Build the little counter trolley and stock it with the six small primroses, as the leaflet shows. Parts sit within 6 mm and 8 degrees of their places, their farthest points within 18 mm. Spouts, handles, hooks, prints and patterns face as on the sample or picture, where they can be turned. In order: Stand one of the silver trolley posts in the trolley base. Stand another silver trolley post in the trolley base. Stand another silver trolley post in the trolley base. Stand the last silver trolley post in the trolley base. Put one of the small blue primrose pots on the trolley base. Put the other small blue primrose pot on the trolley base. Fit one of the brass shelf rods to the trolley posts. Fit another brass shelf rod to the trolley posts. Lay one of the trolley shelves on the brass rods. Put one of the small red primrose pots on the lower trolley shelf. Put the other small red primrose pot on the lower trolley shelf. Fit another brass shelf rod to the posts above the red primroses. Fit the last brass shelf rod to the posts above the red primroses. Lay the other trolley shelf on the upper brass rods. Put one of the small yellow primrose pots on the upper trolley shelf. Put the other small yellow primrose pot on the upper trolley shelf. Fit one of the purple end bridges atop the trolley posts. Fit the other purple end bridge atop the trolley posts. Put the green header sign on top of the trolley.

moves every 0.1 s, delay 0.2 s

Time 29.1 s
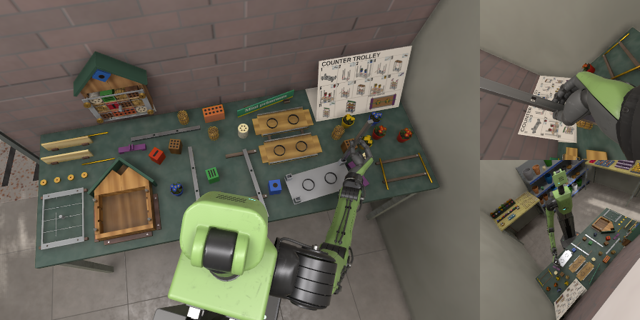C567 R612785388474497596594523526012t517532624i528557625m511561625r490536560e569755278

R501526497
R501526496496501502500
R501523496
R500523496
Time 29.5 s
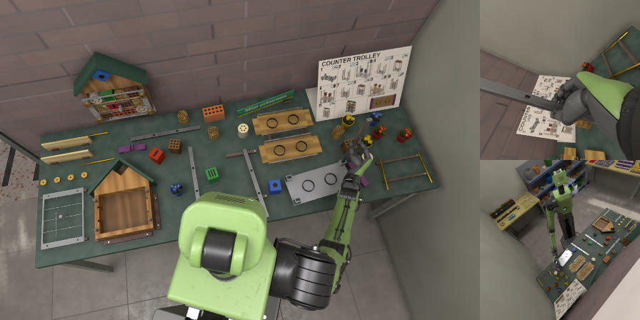C567 R612789389474497597594522526012t520532624i528557625m511561625r490536560e569755281

R500519497
hold
hold
hold
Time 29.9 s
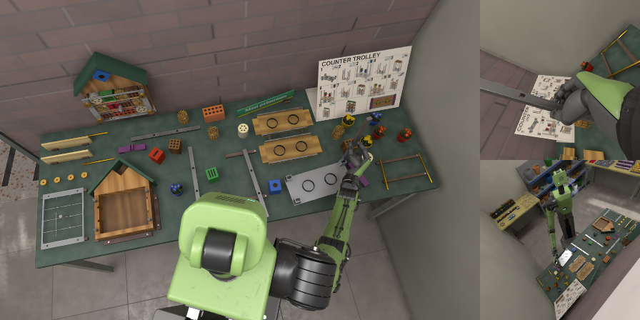C567 R612790389474497597594522526012t521532624i528557625m511561625r490536560e569755282

R501514495
R501511496
R501511496
hold
hold
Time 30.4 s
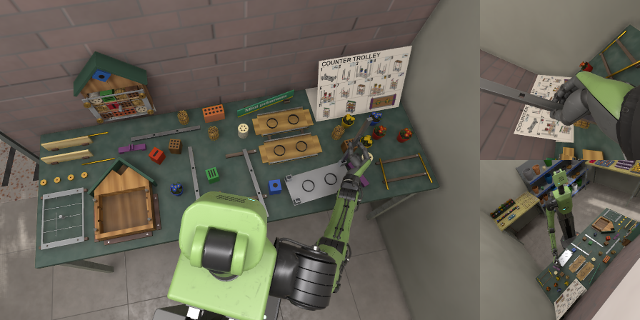C567 R612790389474498597594523525012t520532624i528557625m511561625r490536560e569755280

R500511497
hold
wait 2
R501509496498500501500
R501507495499500501500
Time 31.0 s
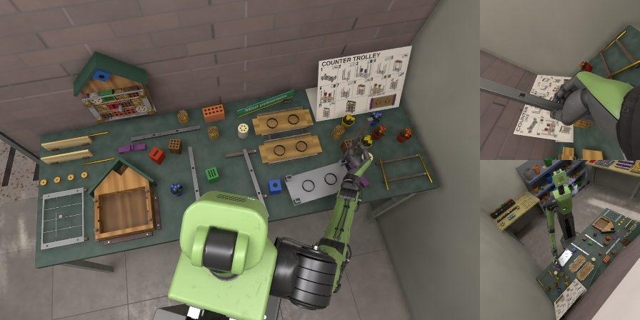C567 R612790389474498597594523525012t520532624i528557625m511561625r490536560e569755280

R501504495500500501500
R500501496500500501500
R500498496501499500500
R500495496502499500500
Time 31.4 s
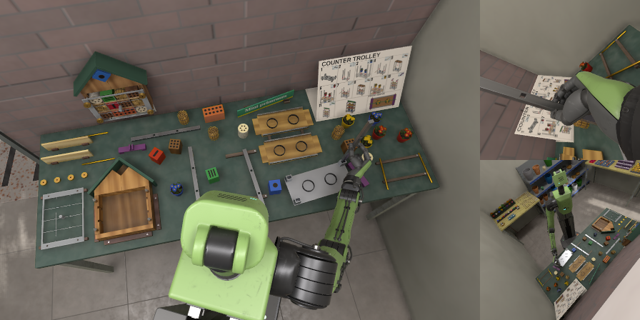C567 R612790387474496596594523526012t519532624i528557625m511561625r490536560e569756279

R500493497502499500500
R499493498502499500500
hold
R500499500
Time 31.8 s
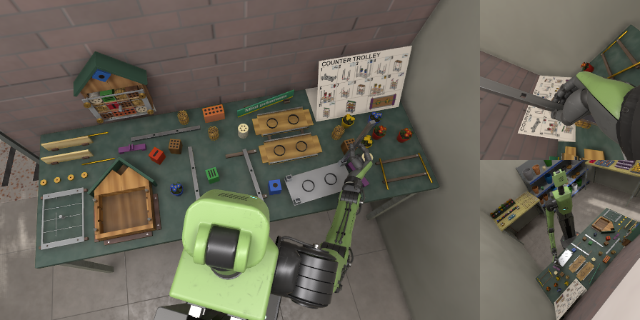C567 R612787386473494596593522528012t519532624i528557625m511561625r490536560e570756276

hold
hold
hold
R499501499501500500500
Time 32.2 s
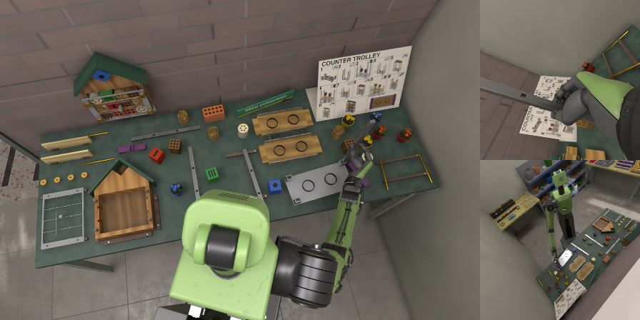C567 R612787386473494596593522528012t519532624i528557625m511561625r490536560e570756276

R499503499
R499504499501500499500
R499503499502500499500
R499504499501500499500
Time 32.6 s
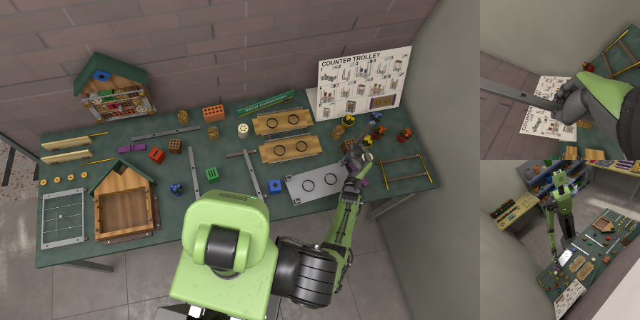C567 R612788386473493596593522528012t519532624i528557625m511561625r490536560e570756277

R500503500
R500503500
R499503500
R499504500
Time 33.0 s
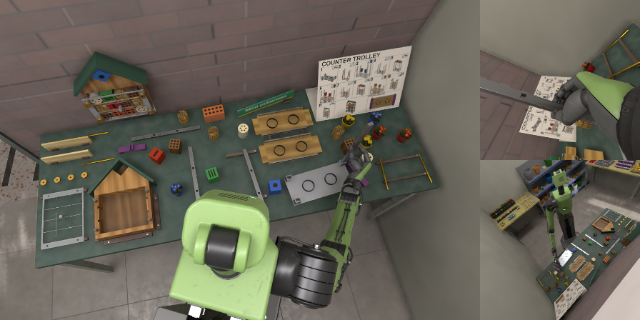C567 R612790386472492596594520529012t519532624i528557625m511561625r490536560e569755279

R500503500
R500504500
R500505500
R500505500
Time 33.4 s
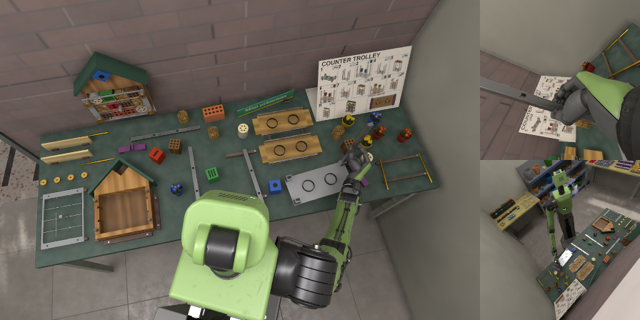C567 R612791386472492596594520529012t519532624i528557625m511561625r490536560e569755280

R499507499
R499509499
R499510499
R499512499499501501500
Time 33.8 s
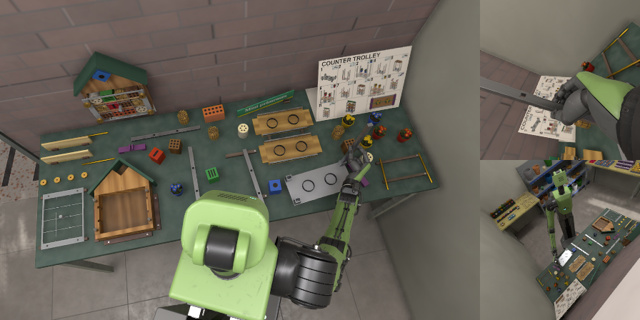C567 R612792386473491596594520529012t520532624i528557625m511561625r490536560e569755282

R500513499
R500512499
R499512498
R499511498
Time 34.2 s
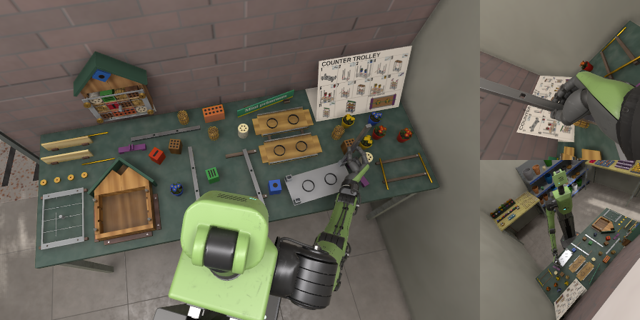C567 R612795386473491596594520528012t520532624i528557625m511561625r490536560e569754285

R499510499499501500500
R500510499
R499511499
R499510499
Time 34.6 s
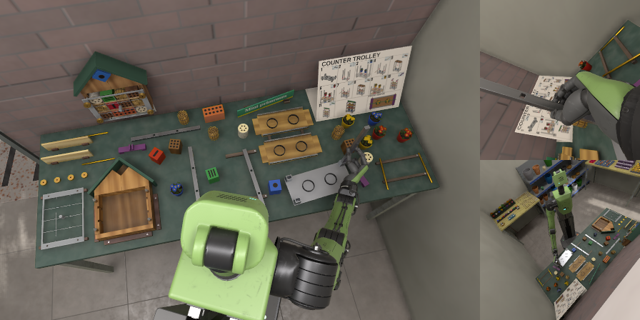C567 R611797386474491596594519528012t520532624i528557625m511561625r490536560e569753288

R499510498
R499509498
R499508499
hold
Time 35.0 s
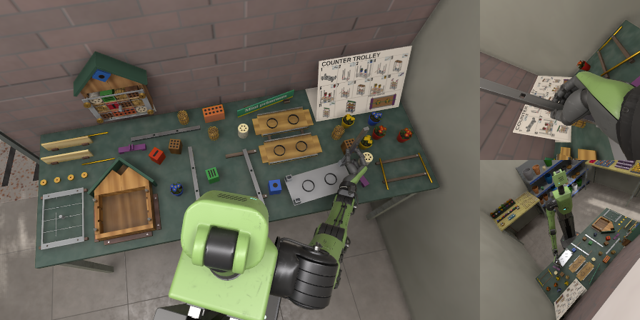C567 R611799386474491596594519527012t520532624i528557625m511561625r490536560e569752291

R499507499498500501500
hold
R499506498
R500504499
